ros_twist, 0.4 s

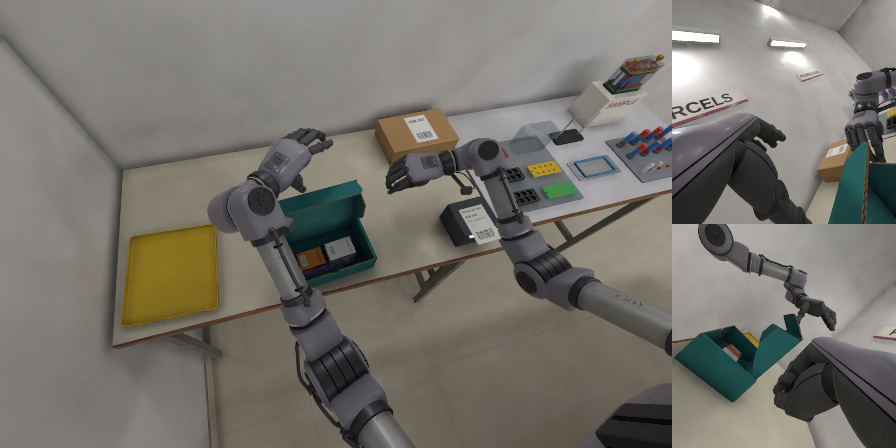R 644 -129 952, 31 49 -81, 16 81 56, 0, tips 14 42 123, 21 52 126, 5 51 125, -11 51 122, -29 52 109. L 711 79 1101, 29 -61 -74, -32 67 -67, 96, tips 15 12 123, 26 -105 124, 5 -107 125, -16 -106 122, -39 -99 105. Base. Camera 324 285 1634, 39 -29 -88, -51 -86 5

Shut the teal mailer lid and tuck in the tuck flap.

right_twist: {linear: {x: 0.002, y: 0.003, z: 0.000}, angular: {x: 0.00, y: 0.00, z: 0.00}}
right_gripper: {position: 0.000}
right_thumb: {thumb_x: 0.000, thumb_y: 0.000, thumb_z: 0.000}
right_index: {index_x: 0.000, index_y: 0.000, index_z: 0.000}
right_middle: {middle_x: 0.000, middle_y: 0.000, middle_z: 0.000}
right_ring: {ring_x: 0.000, ring_y: 0.000, ring_z: 0.000}
right_little: {little_x: 0.000, little_y: 0.000, little_z: 0.000}
left_twist: {linear: {x: -0.055, y: 0.007, z: -0.047}, angular: {x: 0.15, y: 0.07, z: 0.05}}
left_gripper: {position: 0.096}
left_thumb: {thumb_x: 0.000, thumb_y: 0.000, thumb_z: 0.000}
left_index: {index_x: 0.000, index_y: 0.000, index_z: 0.000}
left_middle: {middle_x: 0.000, middle_y: 0.000, middle_z: 0.000}
left_ring: {ring_x: 0.000, ring_y: 0.000, ring_z: 0.000}
left_little: {little_x: 0.000, little_y: 0.000, little_z: 0.000}
cmd_vel: {linear: {x: 0.000, y: 0.000}, angular: {z: 0.000}}
